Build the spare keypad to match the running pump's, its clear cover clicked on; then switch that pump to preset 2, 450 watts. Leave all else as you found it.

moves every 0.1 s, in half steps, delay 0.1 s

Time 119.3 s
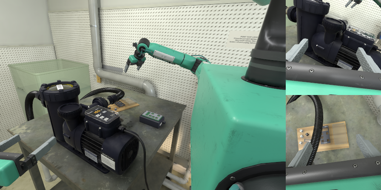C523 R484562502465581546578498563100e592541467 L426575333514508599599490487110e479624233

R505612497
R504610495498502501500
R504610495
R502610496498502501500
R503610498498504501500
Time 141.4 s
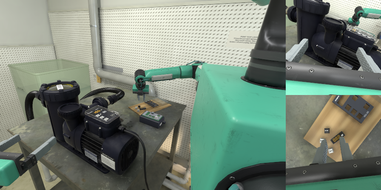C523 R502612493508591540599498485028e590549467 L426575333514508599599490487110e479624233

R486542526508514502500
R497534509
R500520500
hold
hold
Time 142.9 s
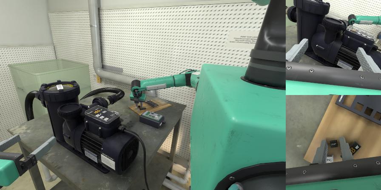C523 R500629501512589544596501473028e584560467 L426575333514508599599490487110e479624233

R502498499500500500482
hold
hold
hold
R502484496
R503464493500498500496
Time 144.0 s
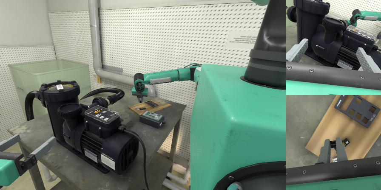C523 R503614496506590543599500486013e591548467 L426575333514508599599490486110e479624233

R539440437490452500500
R540456434491450501500e561404468
R540474434494448502500
R538486435497448502500
R538494435498448504500
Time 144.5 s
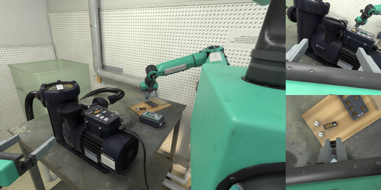C523 R513601479489593536595500530013e608521460 L426575333514508599599490487110e479624233

R540500434501448504500
R542504430502448506500
R544510429503450505500
R545516431506454505500
R539522437506462505500
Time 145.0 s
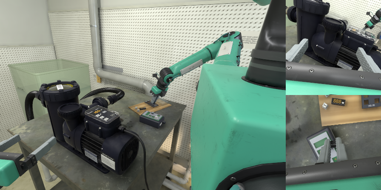C523 R524602462471591528571501571013e619503448 L426575333514508599599490487110e479624233

R532528444503468505500
R522534461502478503500
R512534482
R504526495
hold
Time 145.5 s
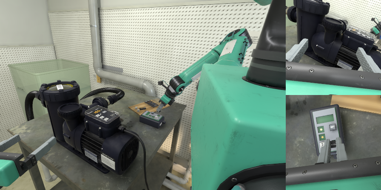C523 R531610450461589523551500586013e624502444 L426575333514508599599490487110e479624233

hold
hold
hold
R503506498504500502500
R503514501
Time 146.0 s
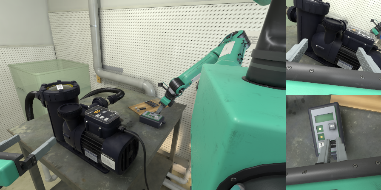C523 R531612450461589523552500586013e623504445 L426575333514508599599490487110e479624233

R502518499502500503500
R501518497501500502500
R502512496
hold
hold
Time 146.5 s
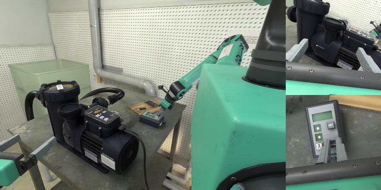C523 R531616451460588525552500586013e624509447 L426575333514508599599490487110e479624233

hold
R501498497
R499498498
R499500498
R501504497
R501506497
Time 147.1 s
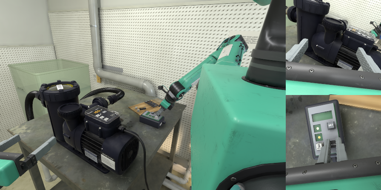C523 R530617451460588525552500586013e623509447 L426575333514508599599490487110e479624233

hold
hold
hold
R502498496499500498515
hold
hold
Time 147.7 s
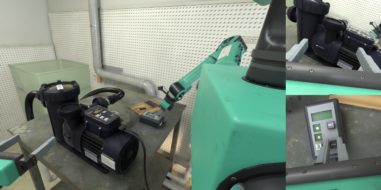C523 R530618451460589524552500586027e623510448 L426575333514508599599490487110e479624233

R502496499
R500484500501502502500
R498462501500504500500
R486450515496512498500
R467454533492528496500
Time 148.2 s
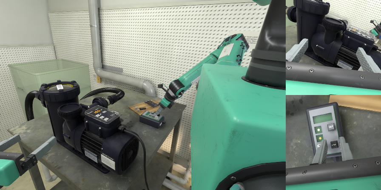C523 R530613451461589525554500584028e624507447 L426575333514508599599490487110e479624233

R451466548488542493500
R445476554486550493500
R445486554488552493500
R447492550491552494500
R449500549494554495500
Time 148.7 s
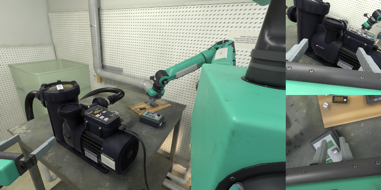C523 R517606465477594527583504555028e615515455 L426575333514508599599490487110e479624233

R446508552497554495500
R444522553498552494500
R445536554501548494500
R452548547502540496500
R463550535503530498500
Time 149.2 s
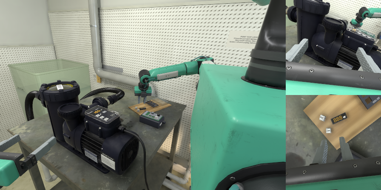C523 R502612479495595530599501511028e598539466 L426575333514508599599490487110e479624233

R479546522503518498500
R491540508
R500528500503502501500
R503512498
hold
